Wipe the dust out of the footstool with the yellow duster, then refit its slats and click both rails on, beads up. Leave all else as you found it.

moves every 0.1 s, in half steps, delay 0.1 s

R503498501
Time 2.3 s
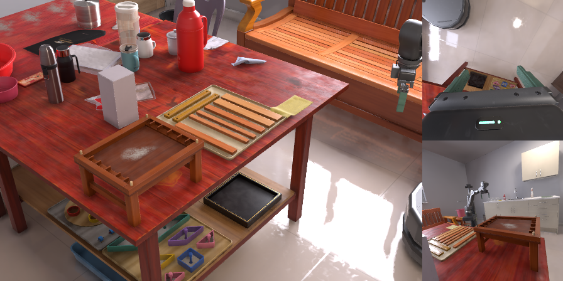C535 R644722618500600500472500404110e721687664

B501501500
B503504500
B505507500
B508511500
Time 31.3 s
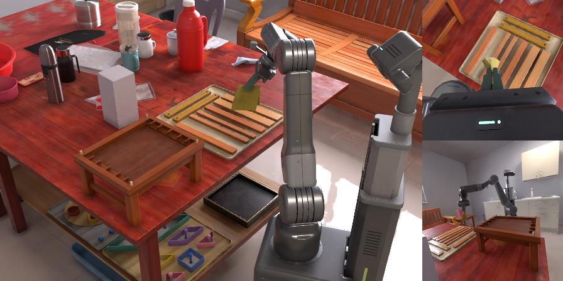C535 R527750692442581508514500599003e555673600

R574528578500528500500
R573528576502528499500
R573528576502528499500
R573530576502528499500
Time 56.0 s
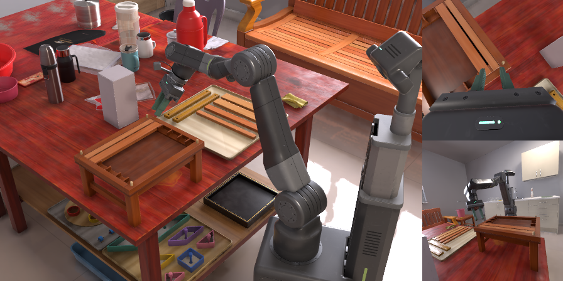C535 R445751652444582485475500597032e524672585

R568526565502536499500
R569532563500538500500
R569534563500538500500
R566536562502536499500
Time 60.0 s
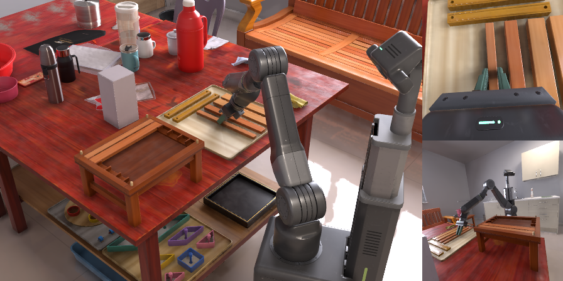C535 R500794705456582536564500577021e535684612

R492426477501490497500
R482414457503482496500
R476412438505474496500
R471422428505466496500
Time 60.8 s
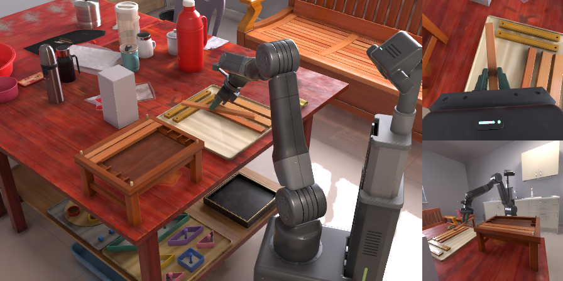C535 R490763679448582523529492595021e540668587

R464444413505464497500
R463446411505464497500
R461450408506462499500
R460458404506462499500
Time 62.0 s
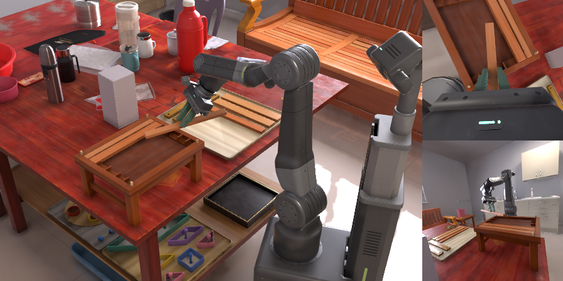C535 R463745618444582489450477583021e547659556

R455504399506462504500
R455508399506464504500
R459514402504470505500
R462522409504476503500
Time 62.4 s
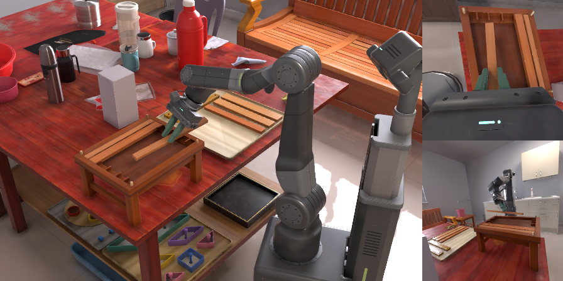C535 R453747596446581478431472567021e548659552

R472524429501486502500
R481522454
R492512477498498501500
hold
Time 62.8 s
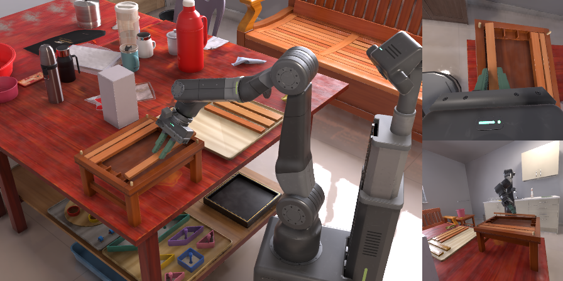C535 R448752585447581475427471562021e546659552

hold
hold
R500510500
R499520498
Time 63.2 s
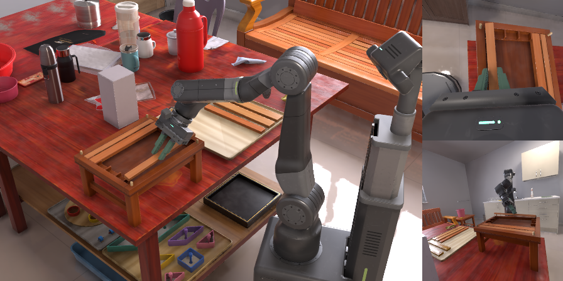C535 R448752585447581474427471562021e545659552

R496516497
R495506494501500502500
R497504495497500504500
R501506497494500505500
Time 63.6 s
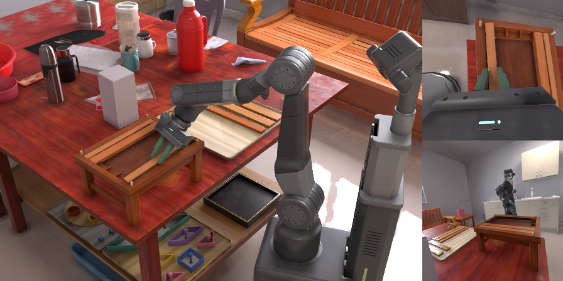C535 R448755584446580474427471562021e544659553

R503506496
R505502496496498500500
R505502497490498487500
R502502499480500476500
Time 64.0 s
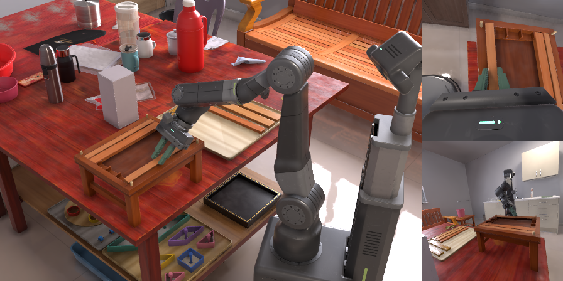C535 R448756584447579470426475563021e542659554

R500504500475500470500
R498504501476500472500
R499504503485500483500
R498502501496500495510
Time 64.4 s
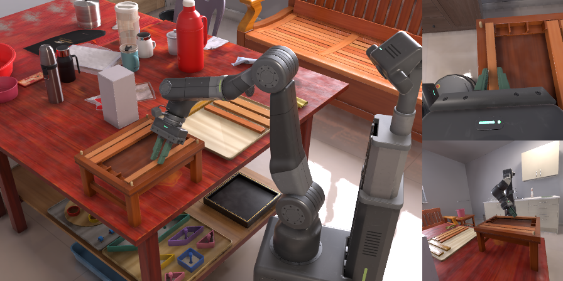C535 R447757585463582457424500565021e533662559

R500500500500500500508
hold
hold
hold
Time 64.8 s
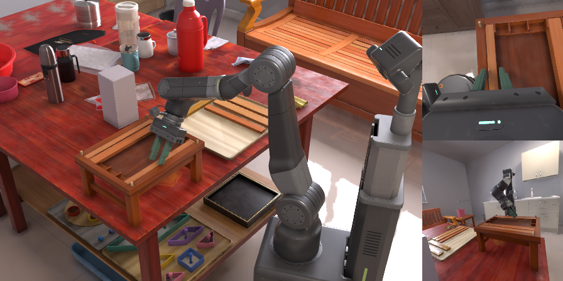C535 R447757585463582457424500565029e533662560

hold
R503478501
R506456508500502500512
R519450535500510500500
R533460562500518500500
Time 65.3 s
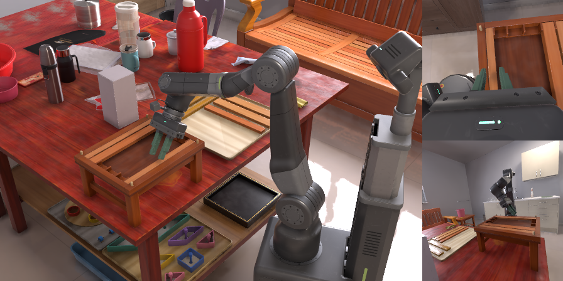C535 R449750588462582458426500567029e536661559

R543478584500526500500
R547494595500534500500
R549504601500536500500
R551510600500536500500
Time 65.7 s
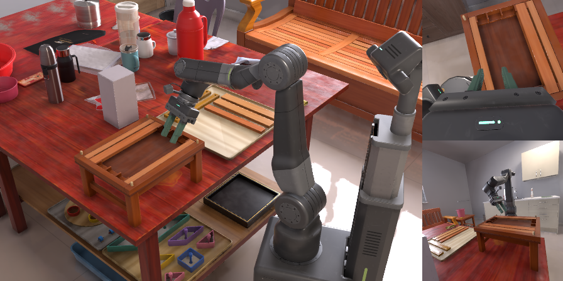C535 R459748608453582467443500582041e540661561

R551514600500538500500
R548516599502538499500
R548518599502538499500
R546522600502536499500
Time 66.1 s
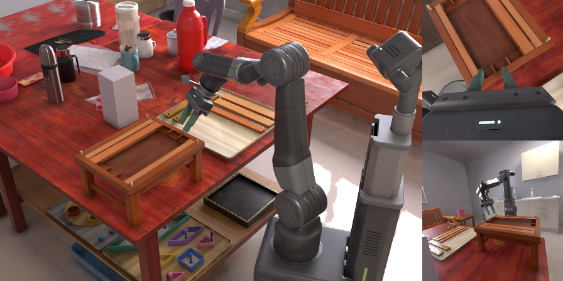C535 R469751630446582481468500595041e542661567

R546526600500536500500
R546530600500538500500
R546534598502538499500
R545536596502538499500
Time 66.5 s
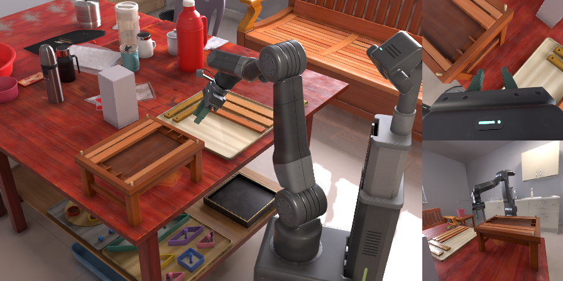C535 R479758652443582497495501600041e541664577

R545536596502536499500
R545538596502536499500
R545538596503538501500
R545540596503538501500
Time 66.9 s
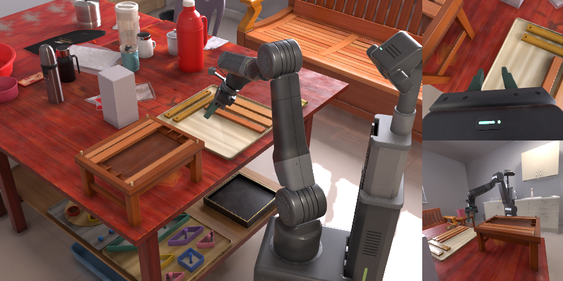C535 R489766673444582513523500597041e540668588

R545538596500538500500
R547540595500538500500
R547538595502536499500
R547538595502536499500
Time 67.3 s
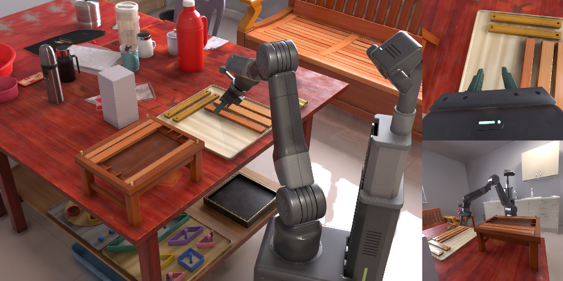C535 R499775694449582527548501587041e540675601

R543538592502532499500
R540536585502524499500
R530528565502514499500
R523518544
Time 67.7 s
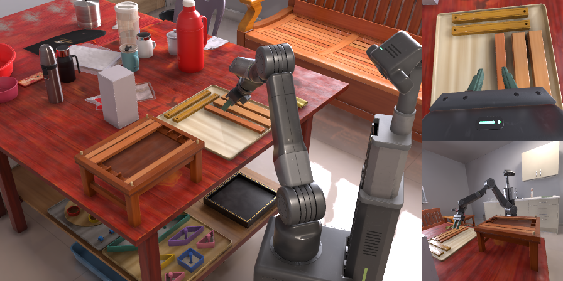C535 R507783712456582536563500577041e540683613

R512506521
hold
hold
R499498498
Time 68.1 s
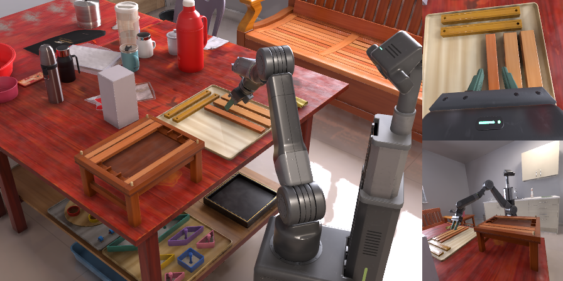C535 R509784715456582537564500577041e541685615

R499502498
R499512498
R499524498
R499536498
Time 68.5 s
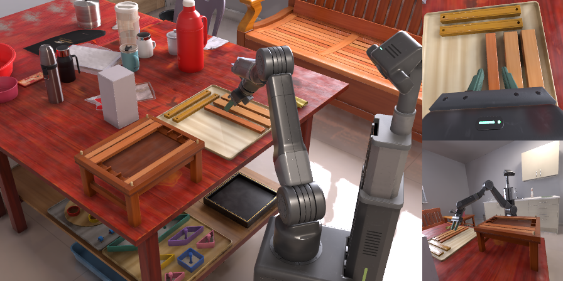C535 R509787715456582537564500577041e540686616

R501542497
R501538497
R501526497
R501512497
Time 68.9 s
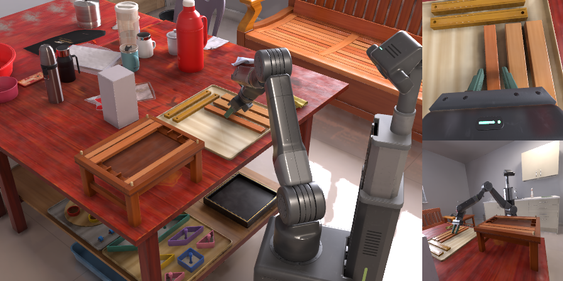C535 R509795715456582537564500577041e539689619

hold
hold
R499498498500500500479
hold
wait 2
